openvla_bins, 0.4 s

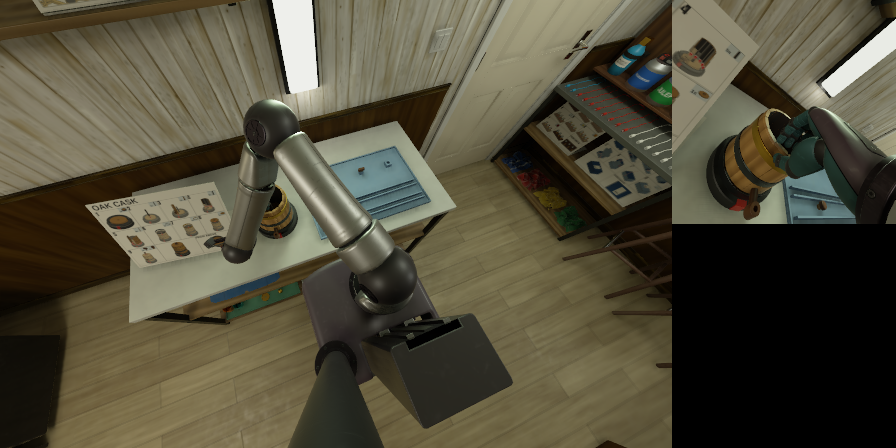R -287 -37 822, 5 2 100, -12 -99 3, 16, tips 14 32 124, 21 63 125, 4 64 125, -13 63 122, -28 62 109. Base. Camera 918, 0 -43 -90

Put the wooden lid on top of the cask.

128 123 116 128 128 128 40 128 128 128 128 128 128 128 126 129 128 128 128 128 129 128 128 128 128
